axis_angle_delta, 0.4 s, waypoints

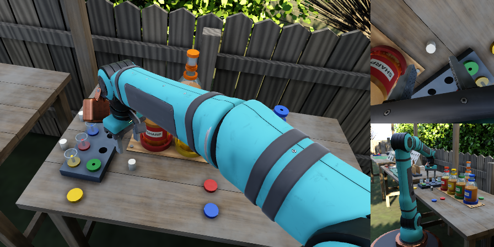R 475 201 131, 0 -1 -100, -65 76 -1, 56. Camera -23 169 691, 70 -19 -69, -18 -98 9

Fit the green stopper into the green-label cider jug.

position: 0.0 11.2 -5.4; rotation: 0.33 0.08 0.94 1.3
